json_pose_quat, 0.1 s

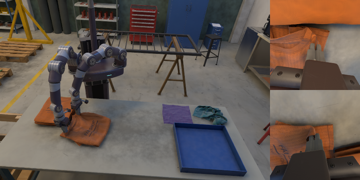R 428 -352 885, 11 10 -99, -58 -80 -14, 2. L 254 -237 882, 0 1 -100, -80 59 0, 4. Base. Camera 1458 -247 1952, -75 32 -58, 36 93 5
{"right": {"position": [0.428, -0.352, 0.885], "rotation": [0.063, -0.948, 0.309, -0.037], "gripper": 0.002}, "left": {"position": [0.254, -0.237, 0.882], "rotation": [0.002, -0.451, 0.893, 0.003], "gripper": 0.004}, "base": [0.000, 0.000, 0.000]}

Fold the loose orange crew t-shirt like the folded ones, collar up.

{"right": {"position": [0.423, -0.360, 0.873], "rotation": [0.057, -0.949, 0.309, -0.034], "gripper": 0.005}, "left": {"position": [0.248, -0.246, 0.870], "rotation": [0.001, -0.450, 0.893, 0.000], "gripper": 0.006}}
